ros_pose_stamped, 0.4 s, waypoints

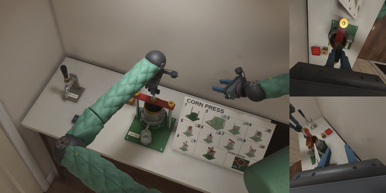R 753 -142 1137, 69 45 -56, 54 -84 -1, 44. L 805 147 1121, 1 1 -100, -82 57 0, 17. Base. Camera -146 404 2482, 56 -12 -82, -23 -97 -1
right_pose: {position: {x: 0.7530, y: -0.1424, z: 1.1369}, orientation: {x: -0.849, y: -0.249, z: -0.447, w: 0.135}}
right_gripper: {position: 0.0440}
left_pose: {position: {x: 0.8052, y: 0.1474, z: 1.1209}, orientation: {x: -0.464, y: 0.886, z: 0.002, w: 0.006}}
left_gripper: {position: 0.0173}
base: {forward: 0.0000, left: 0.0000, turn_left: 0.000}

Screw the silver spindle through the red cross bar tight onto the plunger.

right_pose: {position: {x: 0.7533, y: -0.1422, z: 1.1368}, orientation: {x: -0.849, y: -0.249, z: -0.447, w: 0.135}}
left_pose: {position: {x: 0.8054, y: 0.1473, z: 1.1215}, orientation: {x: -0.442, y: 0.897, z: 0.000, w: 0.005}}
left_gripper: {position: 0.0066}
base: {forward: 0.0001, left: 0.0001, turn_left: 0.000}
